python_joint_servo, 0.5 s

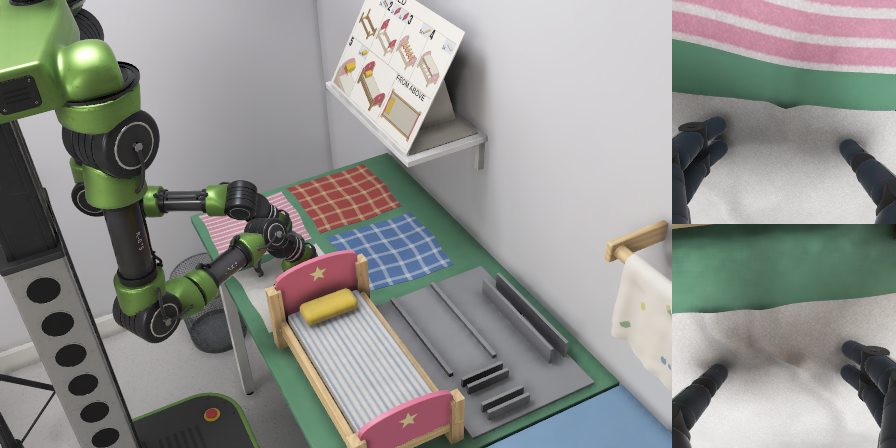R joints -29 -11 100 -22 -55 -144, 421 -73 9, 0 0 -100, -100 0 0, 100, tips 0 -59 145, 12 58 147, -12 58 147. L joints -28 -12 101 -22 -55 -145, 416 82 9, 0 1 -100, 100 0 0, 99, tips 0 59 146, 12 -58 147, -12 -58 147. Torso joints 678. Base. Camera 8 -1406 1292, 29 74 -61, 91 -42 -8
right.servo_j([-0.501, -0.189, 1.741, -0.386, -0.958, -2.519])
right.gripper.move(0.100)
right.move_thumb(0.000, -0.059, 0.145)
right.move_index(0.012, 0.058, 0.147)
right.move_middle(-0.012, 0.058, 0.147)
left.servo_j([-0.489, -0.209, 1.760, -0.385, -0.955, -2.528])
left.gripper.move(0.099)
left.move_thumb(0.000, 0.059, 0.146)
left.move_index(0.012, -0.058, 0.147)
left.move_middle(-0.012, -0.058, 0.147)
torso.move(0.678)
base.move(0.000, 0.000, 0.000)

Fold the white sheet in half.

right.servo_j([-0.501, -0.186, 1.729, -0.388, -0.948, -2.514])
right.move_index(0.012, 0.058, 0.146)
right.move_middle(-0.012, 0.058, 0.146)
left.servo_j([-0.485, -0.206, 1.743, -0.386, -0.941, -2.525])
left.gripper.move(0.100)
left.move_thumb(0.000, 0.059, 0.145)
